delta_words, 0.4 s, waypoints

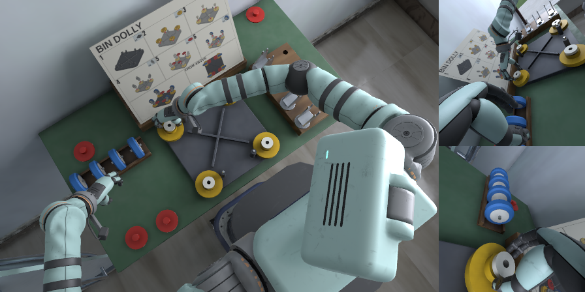R -161 1025 354, -2 100 -1, -100 -2 -1, 43, tips 12 11 105, 20 66 105, 5 67 105. L -284 900 118, 1 100 0, -35 0 -94, 36, tips 13 -15 104, 20 -64 105, 6 -64 105. Base. Camera 1089, 0 96 26, 100 0 0

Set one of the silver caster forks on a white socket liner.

R right 3 up 21 away 2 cw 1 open 11t500495500i500506500m500505500 L right 0 open 1t500500500i500500500m500500500 B500500500
